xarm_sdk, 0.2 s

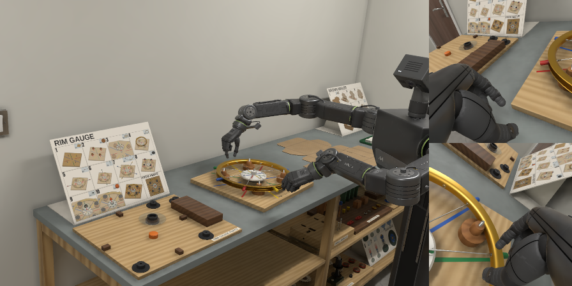R 621 -410 111, -2 7 -100, 92 39 1, 16, tips 12 19 105, 13 60 106, 5 36 63, -8 34 55, -18 33 50. L 515 -38 110, 4 -45 -89, -99 8 -9, 15, tips 13 -20 105, 13 -59 105, 5 -36 62, -8 -34 56, -18 -33 50. Base. Camera 1254 1403 787, -28 -91 -31, -96 27 7
right.set_servo_cartesian([621.3, -409.9, 111.3, 179.4, -4.2, 112.8])
right.set_gripper_position(171)
right.move_thumb(12.1, 19.1, 104.9)
right.move_index(12.8, 59.9, 105.8)
right.move_middle(5.1, 36.1, 63.2)
right.move_ring(-8.5, 33.6, 55.2)
right.move_little(-17.7, 32.7, 50.1)
left.set_servo_cartesian([514.7, -37.7, 110.3, -174.5, -26.6, -97.0])
left.set_gripper_position(156)
left.move_thumb(12.6, -20.2, 104.5)
left.move_index(13.2, -59.1, 105.3)
left.move_middle(4.8, -36.1, 61.7)
left.move_ring(-8.2, -33.8, 55.7)
left.move_little(-17.6, -32.9, 49.8)
base.move(0.0, 0.0, 0.0)

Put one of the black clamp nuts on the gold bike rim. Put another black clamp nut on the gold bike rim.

right.set_servo_cartesian([621.1, -409.9, 111.3, 179.4, -4.2, 112.8])
right.set_gripper_position(530)
right.move_thumb(12.1, -2.9, 104.9)
right.move_index(15.8, 80.9, 105.8)
right.move_middle(3.1, 56.1, 98.2)
right.move_ring(-8.5, 33.5, 55.2)
right.move_little(-18.2, 32.9, 49.5)
left.set_servo_cartesian([514.4, -37.8, 110.3, -174.6, -26.7, -97.0])
left.set_gripper_position(159)
left.move_thumb(12.7, -20.2, 104.5)
left.move_index(13.3, -58.9, 105.5)
left.move_middle(4.7, -36.1, 61.8)
left.move_ring(-8.2, -33.3, 55.3)
left.move_little(-17.4, -32.9, 49.9)
